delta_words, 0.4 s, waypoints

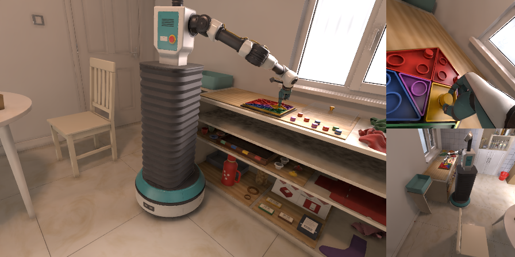R 630 355 1352, 0 100 2, 35 -2 94, 14, tips 15 27 125, 15 67 125, 7 45 65, -10 42 57, -22 42 52. Base. Camera 1215, 3 40 92, 100 -7 0

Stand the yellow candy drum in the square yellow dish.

R down 8 close 14t500507498i501493498m500500500r500500500l501500500 B500500500
